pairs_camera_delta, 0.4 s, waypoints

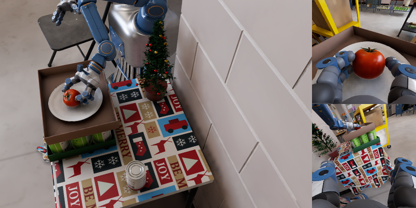R -465 -462 1515, 17 88 -44, -93 29 23, 115, tips 0 -72 116, 15 70 117, -15 70 117. L -317 -38 1150, -55 83 -14, -81 -48 33, 62, tips 0 54 116, 18 -26 116, -15 -35 118. Camera 1081, 3 -61 -79

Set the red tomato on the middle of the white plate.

R: position x=+0 y=+1 z=+0 | L: position x=+5 y=-3 z=+12 rotation rx=+0.4 ry=+0.5 rz=-0.1 grip=-15 thumb thumb_x=+0 thumb_y=-5 thumb_z=+0 index index_x=-3 index_y=+0 index_z=+1 middle middle_x=+0 middle_y=+6 middle_z=-2
